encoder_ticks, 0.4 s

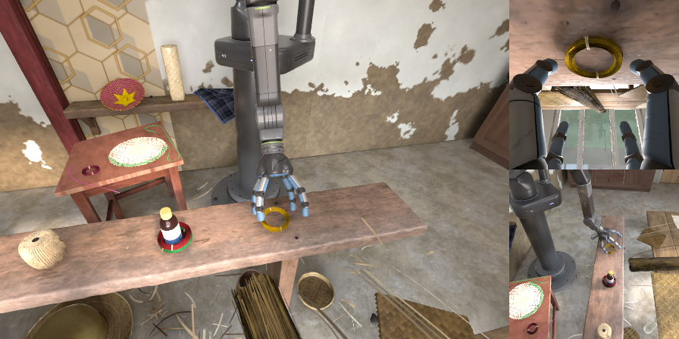R joints -35 72 6 103 3 -35 -55, 435 365 66, 48 42 -77, -6 89 45, 137, tips 0 -77 148, 76 0 148, 0 76 148, -76 0 148. Camera 836 552 535, -66 -43 -61, -55 83 1
1652,2872,2120,3216,2081,1653,1423,137,0,-77,148,76,0,148,0,76,148,-76,0,148

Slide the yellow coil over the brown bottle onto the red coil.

1648,2911,2118,3161,2079,1668,1424,134,0,-74,147,72,0,148,0,72,148,-71,0,148
